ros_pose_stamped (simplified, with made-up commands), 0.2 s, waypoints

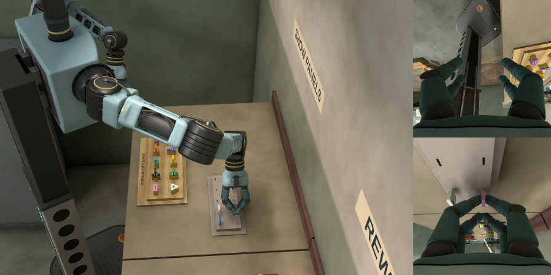R 363 -429 54, -23 -41 -88, 87 -49 0, 0, tips 18 -6 131, 19 11 131, -19 6 130, -19 -5 131. L 230 188 134, -30 -31 -90, 72 -70 0, 64, tips 18 40 131, 19 -40 131, -19 -40 131, -19 40 131. Base. Camera -209 -1192 1255, 38 62 -68, 85 -53 -1
right_pose: {position: {x: 0.3629, y: -0.4286, z: 0.0542}, orientation: {x: 0.837, y: 0.491, z: -0.208, w: 0.124}}
right_gripper: {position: 0.0002}
right_thumb: {thumb_x: 0.0182, thumb_y: -0.0057, thumb_z: 0.1309}
right_index: {index_x: 0.0186, index_y: 0.0107, index_z: 0.1309}
right_middle: {middle_x: -0.0186, middle_y: 0.0058, middle_z: 0.1304}
right_ring: {ring_x: -0.0186, ring_y: -0.0051, ring_z: 0.1308}
left_pose: {position: {x: 0.2298, y: 0.1879, z: 0.1337}, orientation: {x: 0.899, y: 0.380, z: -0.201, w: 0.086}}
left_gripper: {position: 0.0644}
left_thumb: {thumb_x: 0.0181, thumb_y: 0.0402, thumb_z: 0.1309}
left_index: {index_x: 0.0186, index_y: -0.0404, index_z: 0.1313}
left_middle: {middle_x: -0.0186, middle_y: -0.0400, middle_z: 0.1314}
left_ring: {ring_x: -0.0186, ring_y: 0.0402, ring_z: 0.1311}
base: {forward: 0.0000, left: 0.0000, turn_left: 0.000}

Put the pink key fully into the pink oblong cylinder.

right_pose: {position: {x: 0.3574, y: -0.4225, z: 0.0715}, orientation: {x: 0.837, y: 0.491, z: -0.208, w: 0.124}}
right_gripper: {position: 0.0000}
right_thumb: {thumb_x: 0.0182, thumb_y: 0.0223, thumb_z: 0.1099}
right_index: {index_x: 0.0186, index_y: -0.0313, index_z: 0.0969}
right_middle: {middle_x: -0.0186, middle_y: -0.0322, middle_z: 0.0964}
right_ring: {ring_x: -0.0186, ring_y: 0.0339, ring_z: 0.0958}
left_pose: {position: {x: 0.2297, y: 0.1879, z: 0.1338}, orientation: {x: 0.899, y: 0.380, z: -0.201, w: 0.086}}
left_gripper: {position: 0.0647}
left_thumb: {thumb_x: 0.0181, thumb_y: 0.0404, thumb_z: 0.1309}
left_index: {index_x: 0.0186, index_y: -0.0401, index_z: 0.1315}
left_middle: {middle_x: -0.0186, middle_y: -0.0398, middle_z: 0.1316}
left_ring: {ring_x: -0.0186, ring_y: 0.0406, ring_z: 0.1311}
